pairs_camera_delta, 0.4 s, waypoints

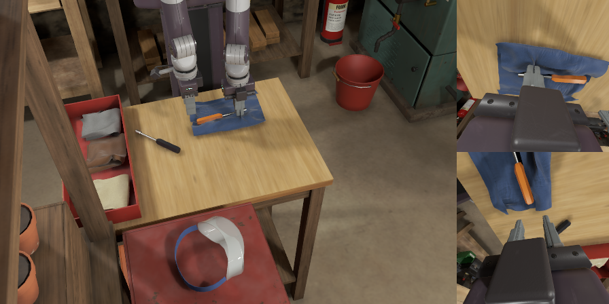R -120 -145 1469, 3 66 75, 23 72 -65, 41. L 35 -135 1519, 5 67 74, -97 20 -12, 2. Base. Camera 1874, -3 -68 -74

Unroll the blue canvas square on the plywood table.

R: position x=+0 y=+0 z=+0 | L: position x=-1 y=+3 z=-30 rotation rx=+0.0 ry=+0.0 rz=-0.1 grip=+1 | base forward=+0 left=+0 turn_left=+0.0
